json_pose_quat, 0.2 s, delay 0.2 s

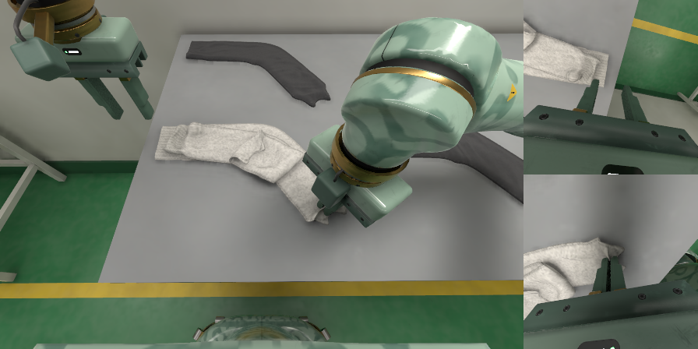R 381 -103 158, -1 1 -100, -82 -57 0, 3. L 514 208 229, 0 0 -100, 1 100 0, 40. Base. Head 0 60. Camera 256 0 472, 50 0 -87, 0 -100 0
{"right": {"position": [0.381, -0.103, 0.158], "rotation": [0.005, -0.886, 0.463, 0.006], "gripper": 0.003}, "left": {"position": [0.514, 0.208, 0.229], "rotation": [0.000, -0.003, -1.000, 0.000], "gripper": 0.040}, "base": [0.000, 0.000, 0.000], "head": [-0.001, 1.048]}

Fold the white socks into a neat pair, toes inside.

{"right": {"position": [0.383, -0.102, 0.165], "rotation": [0.004, -0.886, 0.464, 0.006]}, "head": [-0.001, 1.046]}
